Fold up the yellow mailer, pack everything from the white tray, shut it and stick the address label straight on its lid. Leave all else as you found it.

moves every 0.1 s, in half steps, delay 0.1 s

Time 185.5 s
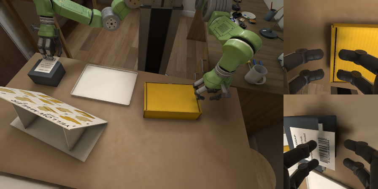C555 R390642401493587450512550586044t518470647i518530646m482530647r482470646e464615451 L575629337500600500400500501020t518518630i518482630m482482631r482518630e584577413

R498500474
R498498474t500503500i500498500m500497500r500502500
R498496487t500505500i500496500m500495500r500505500
R502492501t500505500i500496500m500495500
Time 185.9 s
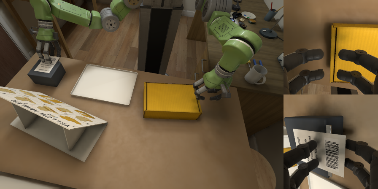C555 R389642396493587451512550586040t518473647i518528646m482528647r482472646e462615450 L575629337500600500400500501020t518518630i518482630m482482631r482518630e584577413

R504488508t500505500i500496500m500495500r500504500
R504488508t500505500i500496500m500495500r500504500
R502490507t500505500i500496500m500495500r500504500
R502490507t500505500i500496500m500495500r500504500
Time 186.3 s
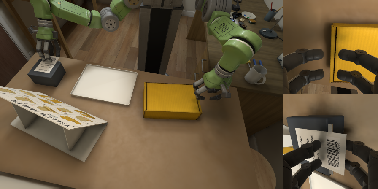C555 R390640397493586450512550586028t518479646i518523646m482522647r482477646e462615450 L575629337500600500400500501020t518518630i518482630m482482631r482518630e584577413

R502490507t500505500i500496500m500495500r500504500
R502488507t500505500i500496500m500495500r500504500
R503488505t500505500i500496500m500495500r500504500
R503490503t500505500i500496500m500495500r500504500
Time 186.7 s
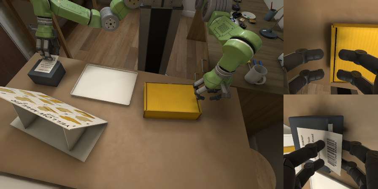C555 R390638398493586450512550586018t518485646i518519646m482516647r482482646e462614450 L575629337500600500400500501020t518518630i518482630m482482631r482518630e584577413

R501490503t500505500i500496500m500494500r500504500
R501490503t500505500i500496500m500494500r500504500
R501490503t500505500i500496500m500494500r500504500
R501492503t500505500i500496500m500494499r500504500
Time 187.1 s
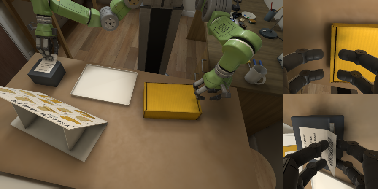C555 R390637398493586450512550586007t518491646i518514646m482510647r482486646e462614450 L575629337500600500400500501020t518518630i518482630m482482631r482518630e584577413

R501492503t500505500i500496500m500494499r500504500
R501492503t500503500i500496500m500496500r500504500
Rt500499500i500496500r500505500
Ri500496500m500500499r500505500
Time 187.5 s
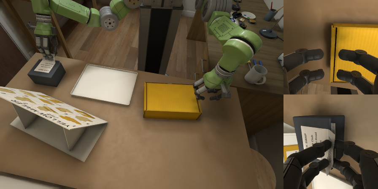C555 R390636398493586450512550586000t518494647i518510646m482506647r482490647e461613450 L575629337500600500400500501020t518518630i518482630m482482631r482518630e584577413

Rt500500499i500495500m500500499r500501500
Ri500495500
R502496501t500505498i500494497m500491497r500507497
R503482499t500510495i500488493m500484492r500515493
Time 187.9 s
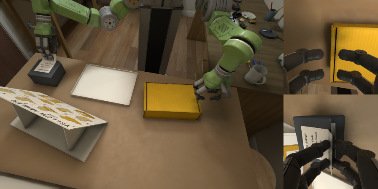C555 R390636398493587450512550586000t518493647i518507647m482506647r482492647e461613450 L575629337500600500400500501020t518518630i518482630m482482631r482518630e584577413

R501464496t500515493i500483490m500479490r500521490
R500446494m500480490
R500430494t500513494m500481490r500519490
R502414494t500512494i500483491
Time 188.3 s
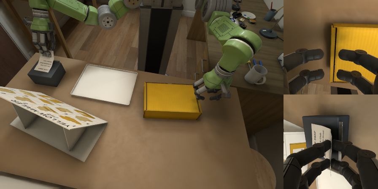C555 R389626397492586450512550586000t518495646i518507646m482504646r482493646e458610448 L575629337500600500400500501020t518518630i518482630m482482631r482518630e584577413

R503410499
R502438501
R501476503
R501496503
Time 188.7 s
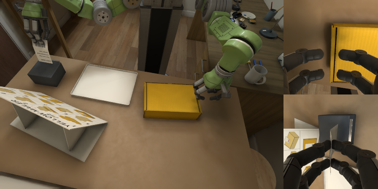C555 R389614396492586450512550586000t518495646i518507646m482504646r482493646e454604447 L575629337500600500400500501020t518518630i518482630m482482631r482518630e584577413

hold
R508496502
R531488502
R559480500
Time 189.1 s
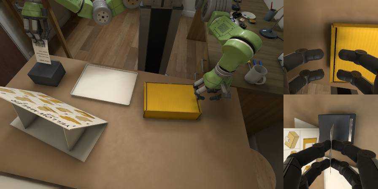C555 R392613396493586450512550586000t518495646i518507646m482504646r482493646e456604447 L575629337500600500400500501020t518518630i518482630m482482631r482518630e584577413

R573474501
R575480495503500499500
R569510464511506499500e549504491
R564546428516512501500
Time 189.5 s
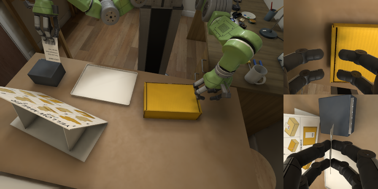C555 R406611394491588453514548587000t518495646i518507646m482504646r482493646e466604448 L575629337500600500400500501020t518518630i518482630m482482631r482518630e584577413

R568562409519514506500
R574560409518514510500
R583552414512512514500
R590544418506512519500
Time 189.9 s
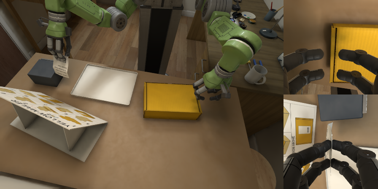C555 R420624375481592466520538591000t519496646i518507646m482504646r482494646e475611442 L575629337500600500400500501020t518518630i518482630m482482631r482518630e584577413

R599536423499510521500
R605528429493508523500
R612522434486504523500
R615514439480502521500
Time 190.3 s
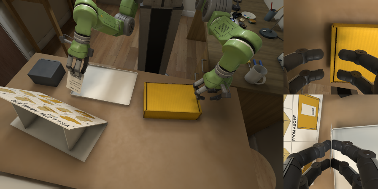C555 R441630359465587465519543588000t518496646i518507646m482504646r482494646e485617443 L575629337500600500400500501020t518518630i518482630m482482631r482518630e584577413

R619506446475498519500
R621500453472494516500
R624494463468492513500
R626490470465490510500
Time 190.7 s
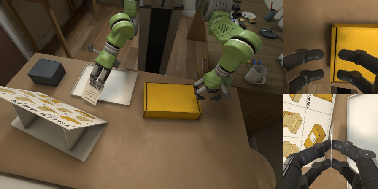C555 R465630349455573449510561579000t518496646i518507646m482504646r482494645e491621448 L575629337500600500400500501020t518518630i518482630m482482631r482518630e584577413

R625488478465486505500
R626486487466482501500
R626482495465480497500
R625480503466478495500i500482490
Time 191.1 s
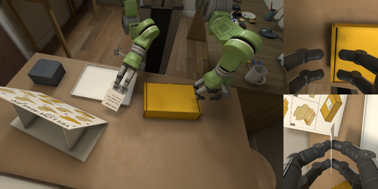C555 R492626344460557428501578562000t518496646i518507646m482503646r482495645e492623455 L575629337500600500400500501020t518518630i518482630m482482631r482518630e584577413

R623480511467476491500
R622480519468474489500
R622478527468472487500
R619478535471472484500
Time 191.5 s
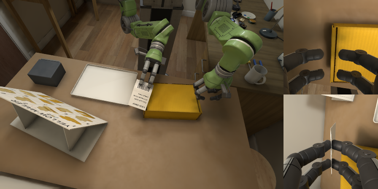C555 R518622347477540411497591542000t518496646i518507646m482503646r482495645e490625461 L575629337500600500400500501020t518518630i518482630m482482631r482518630e584577413

R617478543474470483500
R605480545478470484500m500483491r500516492
R565486532487480489500
R523494512
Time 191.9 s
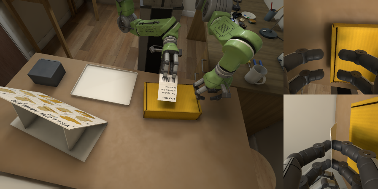C555 R539617355497528404500596528000t518496646i518506645m482503646r482495645e486625463 L575629337500600500400500501020t518518630i518482630m482482631r482518630e584577413

hold
R498502499500498500500
hold
L499498502
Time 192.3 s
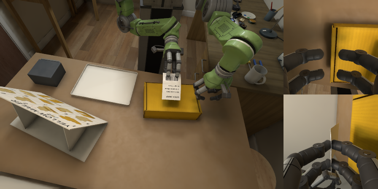C555 R539618355499527404500596527000t518496646i518506645m482503646r482494646e485625464 L575629337500600500400500501020t518518630i518482630m482482631r482518630e584577413

hold
hold
R497498501
hold
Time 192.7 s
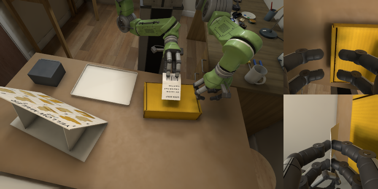C555 R539617355499527404500596527000t518496646i518506645m482504646r482494646e485625464 L575629337500600500400500501020t518518630i518482630m482482631r482518630e584577413

hold
hold
R500532500509500499500 L482506503
R499564497517500499500 L465512503
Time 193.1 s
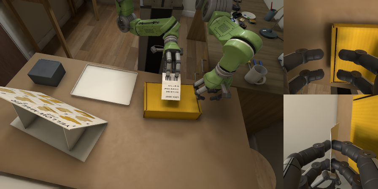C555 R539620355499529404500596529000t518496646i518506645m482504646r482493646e485625464 L574629337500600500400500501020t518518630i518482630m482482631r482518630e584577413

R499568502523500499500 L457516503
R500554506525500500500 L456516500
R499538508528500499500 L456516500
R500530506530500499500 L457516503
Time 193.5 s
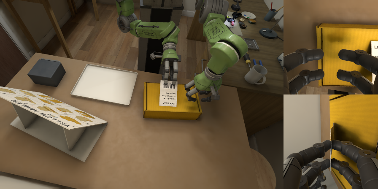C555 R539632355499545411501589545000t518496646i518506645m482504646r482493646e487625463 L565633337501600500400501501020t518518630i518482630m482482631r482518630e580579412

R501524504532500500500 L456518505
R501522504527500501500 L454516504497502501500
R501514504519500500500 L438514503
L421510503499500502500
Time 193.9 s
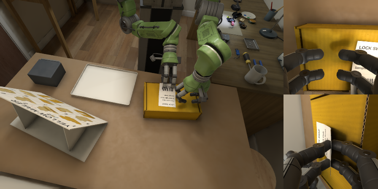C555 R539637356499561421501579561000t518496646i518506645m482504646r482493646e490624459 L555636337500600500400500502020t518518630i518482630m482482631r482518630e575581412

R499498502 L410510506
Rt500511494i500482491m500481489r500519490 L415512508
L446518505
L480524502
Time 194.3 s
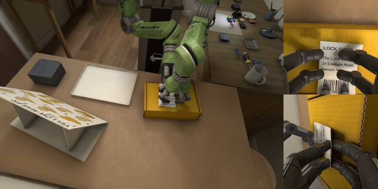C555 R539637356499562421501579562000t518495646i518506645m482504646r482493646e491624459 L539639338500600500400500502020t518518630i518482630m482482631r482518630e568582409

L499528502
L503528503
L501518503
hold
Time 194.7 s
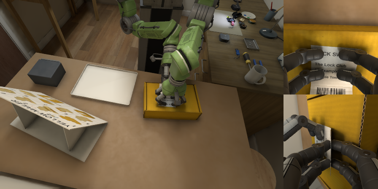C555 R539638356499562421501579562000t518495646i518506645m482505647r482494646e491624459 L539644338500600500400500502020t518518630i518482630m482483630r482517630e568584409

Li500500501
hold
Rt500509496i500487494m500484492r500514493 Lt500500501m500499502
Rt500503499i500495498m500495498r500505498
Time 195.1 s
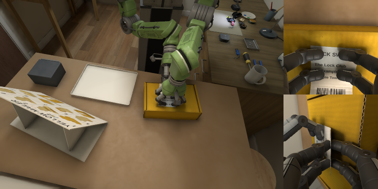C555 R539638356499562421501579562000t518495646i518506645m482505647r482494646e491624459 L538644338499600500400499501020t518518630i518482630m482483629r482517630e568584409

R500494500t500499500i500501500m500501500r500499500 Lm500498502r500502502
R501494498511500499500t500499500i500501500m500501500r500499500
R499492496523500499500t500498500i500501500m500502500r500498500 Lm500498502
R500492494532500500500t500498499i500502499m500502499r500497499
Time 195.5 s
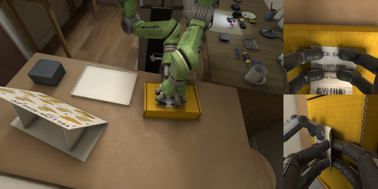C555 R539637356499567426501574567000t518493647i518508646m482507647r482492646e493624456 L538644338499600499400499502020t518518630i518482630m482483630r482517630e568584409

R501496496532500500500t500494500i500506500m500507499r500494500 Li500500502m500498503r500502502
R501496498521500499500t500489500i500512500m500514499r500489500
Rt500484501i500516501m500520499r500484501
R501498504t500483500i500518500m500524497r500482500 Lt500501501m500497502
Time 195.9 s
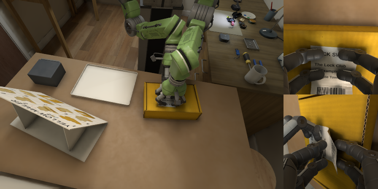C555 R539637355499578437501563578022t518482647i518519646m482519647r482482646e498622449 L538644338499600500400499501019t518518630i518482630m482483630r482518631e568584410

R501496509i500513500m500522496r500488500
R500494513m500518497 Lm500497502r500502501
R500494513 Lr500502501
R502496513t500499500 Li500498502
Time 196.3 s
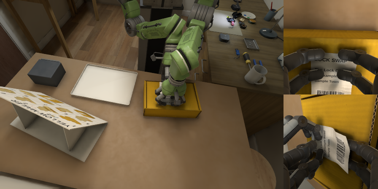C555 R539636356499577437502563577046t518470646i518532646m482535644r482470646e498622450 L538644338499600499400499501018t518518631i518483630m482482631r482518631e568584410

R502494513m500507500
R501492515i500502500m500504501 Li500497502
R501490515i500504500m500501502
R502492513m500497502
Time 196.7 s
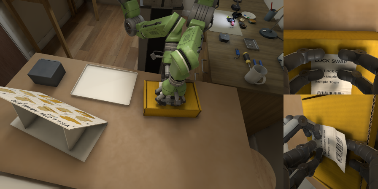C555 R539635357499578437501563578044t518470646i518530647m482541645r482470646e497622451 L538644338499600500400499501019t518518631i518483630m482482631r482519631e568584410

Rm500493502 Li500497502
Ri500504499m500491501 Lt500501501
Li500497502m500498501
R501498504502500501500t500501500i500499499m500499500r500501500 Lr500501500
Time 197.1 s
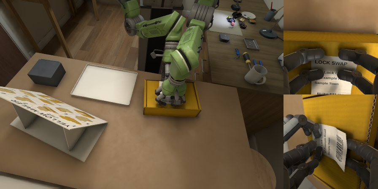C555 R539634358500578437501563578046t518470646i518532647m482533646r482470646e497622451 L538644338499600499400499502019t518518631i518483631m482482631r482519631e568584410

R499500504509498497500t501500500i500499499m500500501r500500501 L503512503i500496502
R497502501519496494500t500504499i500492499m500494499r500506499
R498504499524492491500t500512497i500481496m500482496r500517496
R499504497526490492500t500503500i500497500m500496500r500503500 L503512503m500499501r500500501
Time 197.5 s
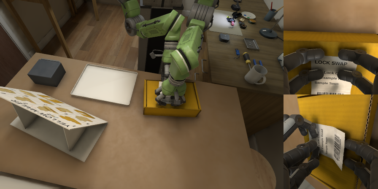C555 R539635358505584446501554584034t518474645i518525645m482526646r482476645e499620448 L538644338499600499400499502019t518518630i518483630m482481631r482519631e568584409

R498506499526488492500t500501500i500498500m500497500r500502500 Li500496502
R498504499524488491500t500496502i500505502m500504502r500495502
R499504502524488491500t500499501m500501501r500497501
R499504502523490493500t500500501
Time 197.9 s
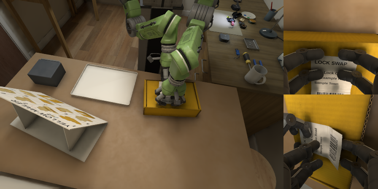C555 R539636359514591462496539592034t519474646i518524646m482525646r482476646e500618441 L538644338499600499400499502019t518518630i518482630m482481631r482518631e568584410

R501502504516492497500
R500500506
R501500509 Li500496503
R501500509 Lt500502502m500500502r500500501
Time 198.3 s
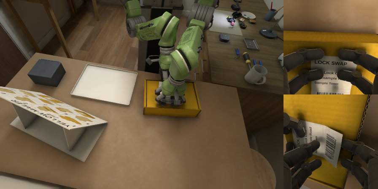C555 R539636360517594469493532594034t519475647i518525646m482525647r482475647e500617439 L538644338499600499400499502019t518518630i518482630m482481631r482518631e568584410

hold
hold
Lm500500501r500499500
Lt500502501i500495502
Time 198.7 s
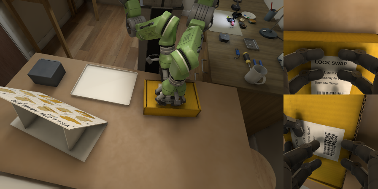C555 R539637361517594469493532594034t519475647i518525646m482525647r482475647e500617440 L538644338499600499400499502019t518518631i518482631m482481631r482518631e568584409

hold
Lm500500501
hold
R501500498 Li500496503
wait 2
Lm500501501
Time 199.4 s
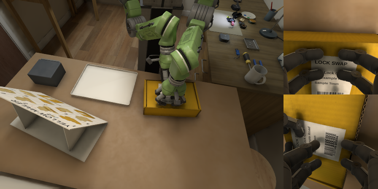C555 R539637360517594469494532594034t519475647i518525646m482525647r482475647e500617440 L538644338499600499400499502020t518518631i518482630m482482631r482518631e568584409

hold
R492488518498502499500 L503508503
R479468552496504501500 L503500503m500500501
R459456575490506505500 L496496513
R436458580485508508500 L481498527501502498500i500497503
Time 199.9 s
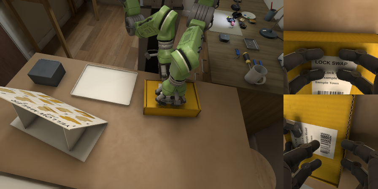C555 R535631368515593465496536593034t519475647i518525646m482525647r482475647e497617447 L538643338500600500400500502023t518519631i518480632m482482631r482518631e568584410

R423464576480512510500 L477504532t500499500m500500499
R415468573477514511500 L484512524t500499499i500501501
R412470570477514513500 L502516513i500502500
R411472566477514513500 L518516508t500499499i500502500
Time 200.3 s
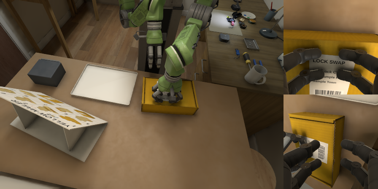C555 R518624383505586450500550587034t519475647i518525646m482525647r482475647e486618468 L535644342501600498400501503023t518519631i518479631m482482631r482518631e567585413

R431478551482512511500 L527514507i500502501
R465488529490506505500 L535512507r500501500
L533512515
R503500499 L521512532m500499501
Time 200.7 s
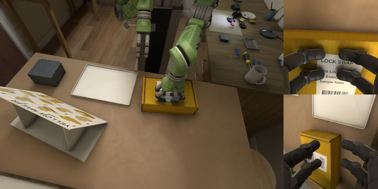C555 R508621390499582442502558582034t519475647i518525646m482525647r482475647e480617479 L540644343500600499400500503018t518519630i518484630m482483630r482518630e570586414

L512512546t500499501i500496503
L506510552
L503510556i500495503r500501501
L503512556m500499501
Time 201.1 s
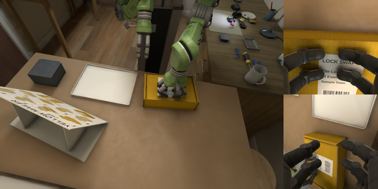C555 R508621389499582443502557582034t519475647i518525646m482525647r482475647e480617479 L541644351500600498400500502018t519518630i518483630m482482630r482518630e572589422

L496512543
L485512527i500495503
L475512513t500501501
L470512509
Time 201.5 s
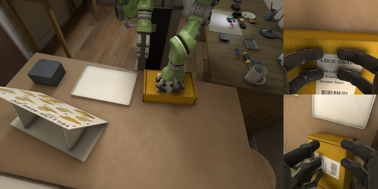C555 R508621389499582443502557582034t519475647i518525646m482525647r482475647e480617479 L539644356500600498400500502021t519517630i518480630m482481631r482518630e572590425

L475512506t500502501
L485512506i500500502
L494512504i500501502
Lt500502501i500502502
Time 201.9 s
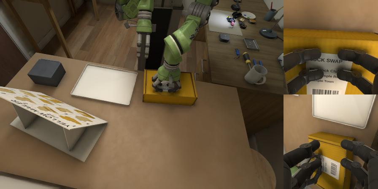C555 R508621389499582443502557582034t519475647i518525646m482525647r482475647e480617479 L535644356501600499400501502023t519517630i518478631m482481631r482518631e570590425

Li500503502
L499512496i500504502m500501500
L498512480
R510516514496502501500t500505500i500495500m500495500r500505500e467490523 L498512468
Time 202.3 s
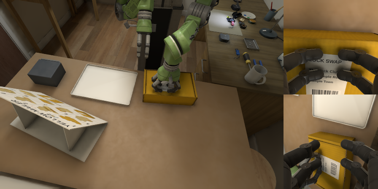C555 R508621390499582443502558582034t519475647i518525646m482525647r482475647e480617479 L535644355500600499400500502019t518518630i518482630m482482630r482518630e570589423

R530542537485502501500e407474541 L500512462i500500503r500500501
R548560547477502501500t500505500m500495500r500505500e373472521 L502512461t500502502
R554562535477500501500t500503499i500496499m500496499r500504499 L502512461
R556560504484500499500t500510496i500486495m500486495r500514495 L503512459t500501500i500498501
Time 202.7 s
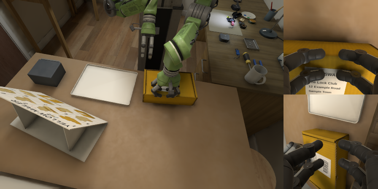C555 R516631397497574433503568574023t519481646i518520646m482520647r482481646e461613481 L534644347500600500400500503020t518519632i518483633m482484629r482516629e568587416

R558558471490500499500t500502499i500498499m500497499r500503499 L504510457t500499499i500499498m500498502r500503502
R559556450t500506498i500492497m500491497r500509497 L506510458m500497503r500504503e492478466
R559556442t500496503i500506503m500506503r500494503e536522487 L505510460e492480466
R559556437t500496502 L504508470m500496504r500504504
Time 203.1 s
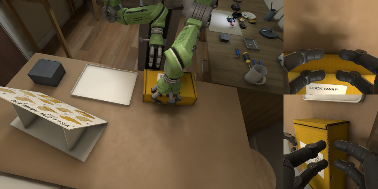C555 R528643388497570429503571570010t519486645i518512644m482512644r482488644e468618474 L535645339501600501400501503020t518518631i518482631m482482631r482518631e566583408

R557554435e571532464 Lm500499501r500501501e499494491
R543550451 Lm500500499r500499499
R524548472i500499500m500498499r500498502 Lm500503498
Rt499507499i500491497m500490497r500505502 Lm500505497
